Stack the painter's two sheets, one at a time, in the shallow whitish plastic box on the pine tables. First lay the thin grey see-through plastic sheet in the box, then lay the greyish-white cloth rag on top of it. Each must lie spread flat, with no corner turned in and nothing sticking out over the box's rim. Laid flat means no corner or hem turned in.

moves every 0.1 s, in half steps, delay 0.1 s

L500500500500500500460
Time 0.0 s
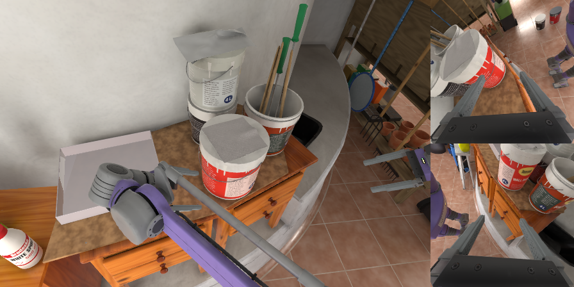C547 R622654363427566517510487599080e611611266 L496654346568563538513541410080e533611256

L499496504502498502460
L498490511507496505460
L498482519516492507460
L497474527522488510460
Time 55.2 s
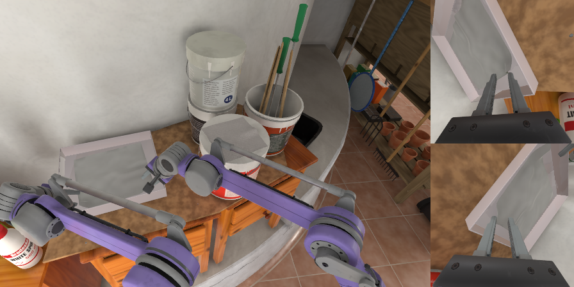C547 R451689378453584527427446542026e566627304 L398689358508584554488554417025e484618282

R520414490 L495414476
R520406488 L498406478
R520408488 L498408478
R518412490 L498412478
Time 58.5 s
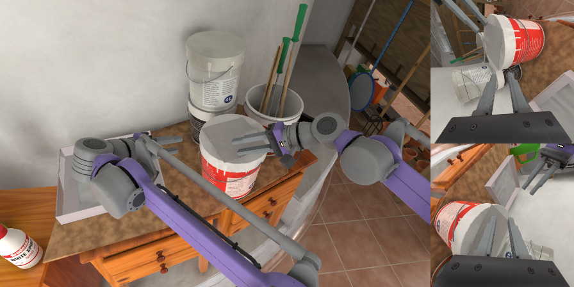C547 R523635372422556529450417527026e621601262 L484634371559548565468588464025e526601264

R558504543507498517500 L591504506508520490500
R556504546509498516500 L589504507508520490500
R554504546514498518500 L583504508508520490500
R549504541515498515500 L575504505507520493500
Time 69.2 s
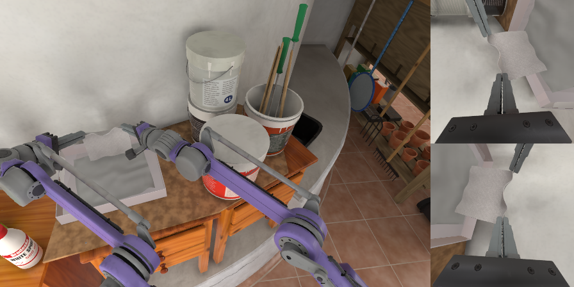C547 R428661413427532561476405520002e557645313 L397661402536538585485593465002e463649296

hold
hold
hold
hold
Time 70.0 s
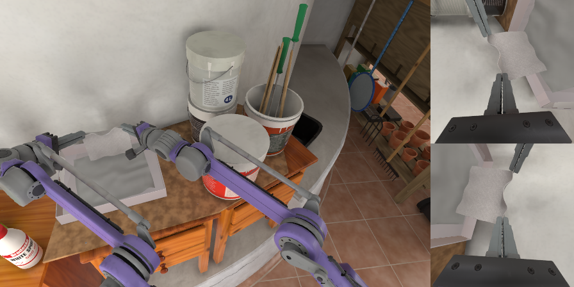C547 R428661413427532561476405520002e557645313 L397661402537538585485593465002e463649296

hold
hold
R503510495497500496500 L503512495498500500500
R505524487492496491500 L505524487495502503500
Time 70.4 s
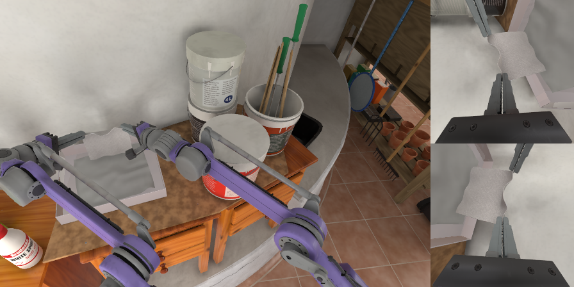C547 R428661413427532561476405520002e557645313 L397661402537538585485593465002e463649296

R508536478489494486500 L508534478493502504500
R511542471487492484500 L510542469489502504500
R513544463486492482500 L513546463485502505500
R516544458488492482500 L514544458483502507500
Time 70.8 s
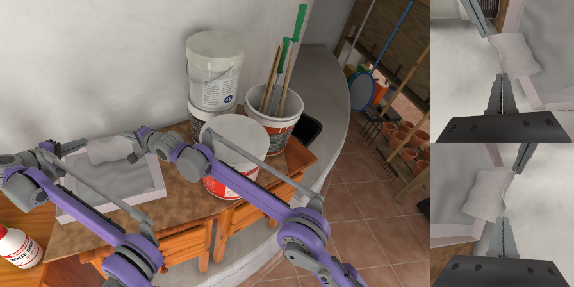C547 R429668409428542556467409526002e558643312 L399668398536543583483591461002e466642294

R516546456488492482500 L516544456481502508500
R516544456489494484500 L516544456481500508500
R516544456489494484500 L514544458481500508500
R516542458489494484500 L514542458483500507500
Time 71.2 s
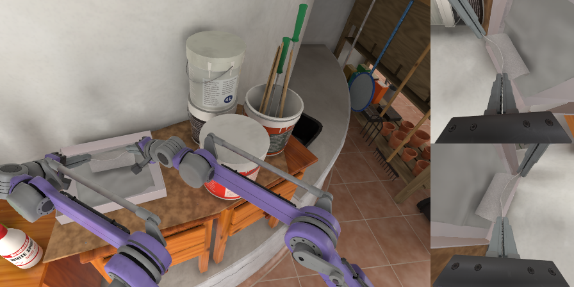C547 R433677400431554548455416531002e561637309 L402677389534554577478584450002e471633291

R515540462489496486500 L514542460483500507500
R513540465489498488500 L513540463485502507500
R513538465491498487500 L511536465487502507500
R512536467493498487500 L511536465487500505500
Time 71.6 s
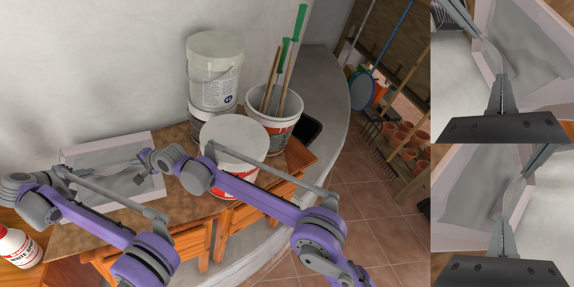C547 R436686391436564541446423535002e562634307 L405686381531564570474576441002e475628289

R512536467494498489500 L512536467487500505500
R512536469492498489500 L512534469489500504500
R511530471494500489500 L511530471491500504500
R509526476494500491500 L507526476491500504500
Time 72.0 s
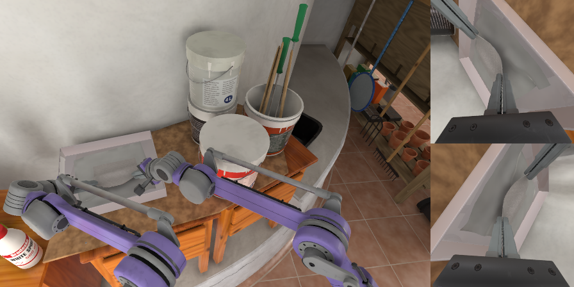C547 R439694384440571537440430538002e562632306 L407694373529571564471570435002e478624287

R505516487 L505516487
hold
hold
L498500500
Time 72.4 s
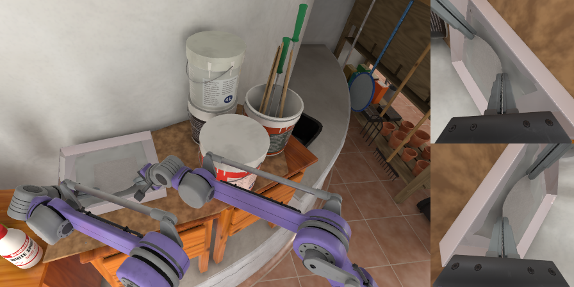C547 R440697381443574535437433540002e562632305 L409697370528574561470567432002e480623286

R500500498
hold
hold
hold
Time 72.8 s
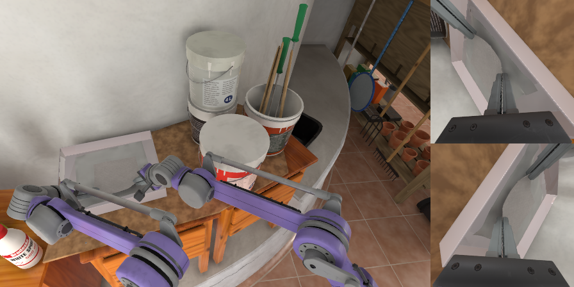C547 R440697381443574535437433540002e562632305 L408697370528574561470567432002e480623286

R500500498
hold
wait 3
R500500500500500500518 L500500500500500500518
hold
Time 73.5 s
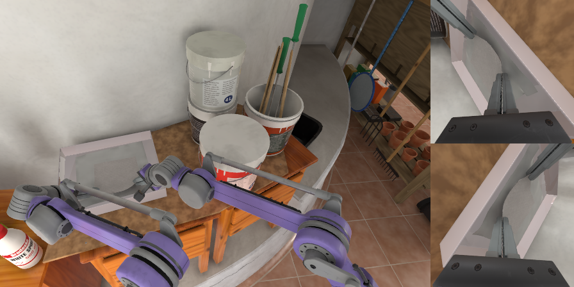C547 R440697381443574535437433540002e562632305 L408697370528574561470567432002e480623286

hold
hold
hold
hold
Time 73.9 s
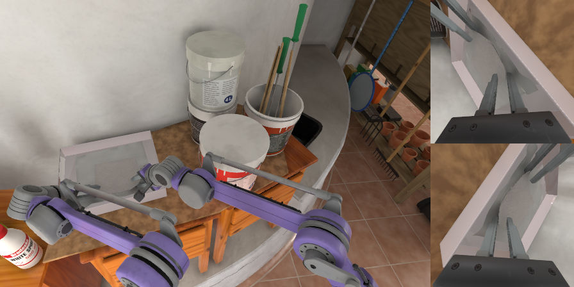C547 R440697381443574535437433540020e562632305 L408697370528574561470567432020e480623286

hold
hold
R504494499 L499494496
R509486494 L496486489
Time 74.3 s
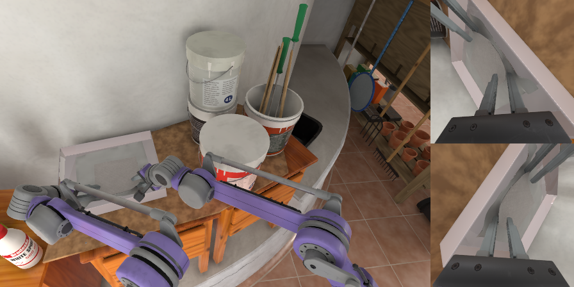C547 R440697381443574535437433540020e562632305 L408697370528574561470567432020e480623286

R516474491 L492474481
R522464485 L489462478
R525448485 L489448474
R525432485 L488432472
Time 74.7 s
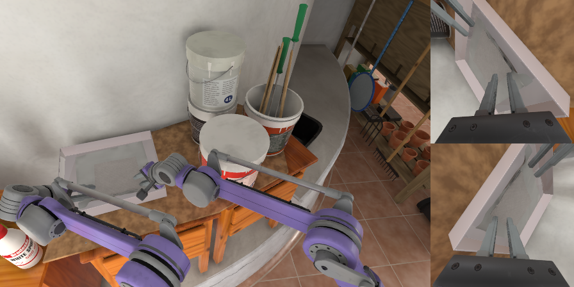C547 R443691378443574535437433540020e565627303 L407691366528574561470567432020e480622285

R525420485 L489422474
R525416485 L487416474
R525414485 L489414474
R524414485 L489414474
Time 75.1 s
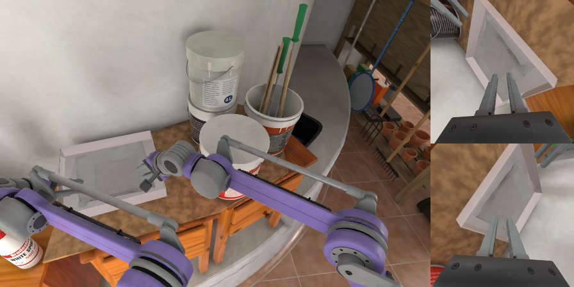C547 R449674375443575535437433540020e572620299 L404674360528574561470567432020e482619281

R524418485 L489418474500500500500
R522424487 L489424476
R518436490 L490436482
R513454493 L493454487
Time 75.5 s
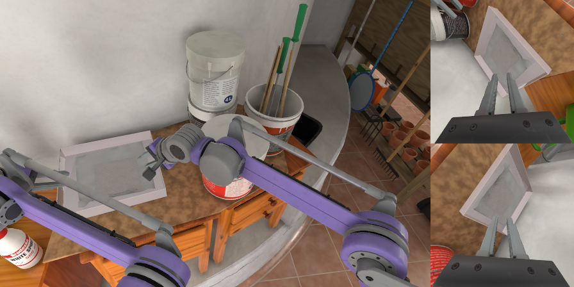C547 R454656372443575535437433540020e577616295 L402657355527575561470567432020e481619279

R507474496 L494474493
hold
R500498500
hold
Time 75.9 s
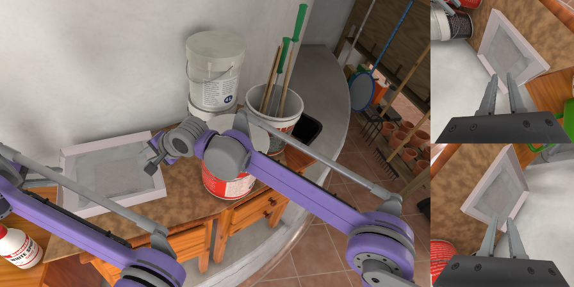C547 R455652371443575535437433540020e578615295 L401652353528575561470567432020e479620279

hold
hold
hold
R500500502
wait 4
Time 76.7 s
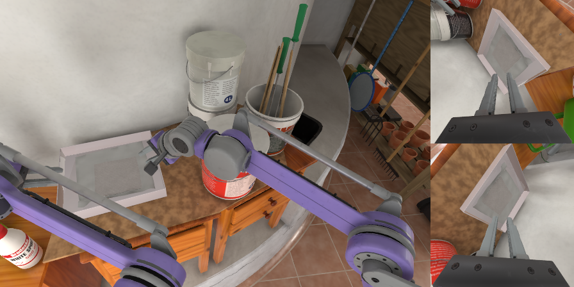C547 R455652371443574535437433540020e579615295 L401652354528574561470567432020e479620279

hold
hold
hold
hold
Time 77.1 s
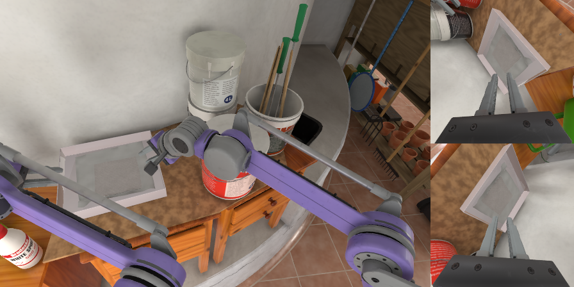C547 R455652371443574535437433540020e579615295 L401652354528574561470567432020e479620279

hold
hold
hold
hold
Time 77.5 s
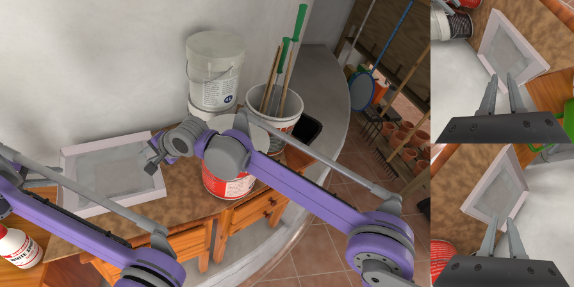C547 R455652371443574535437433540020e579615295 L401652354528574561470567432020e479620279

done
